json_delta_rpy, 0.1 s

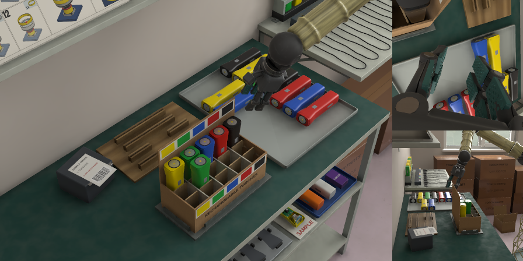R 788 -327 987, 34 -16 -92, 41 -86 30, 44. Base. Camera 601 983 2108, 19 -70 -69, -97 -26 -1

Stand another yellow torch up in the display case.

{"arm": {"position": {"x": 15.0, "y": -18.3, "z": -12.0}, "rotation": {"roll": -1.3, "pitch": 4.6, "yaw": 3.4}}}
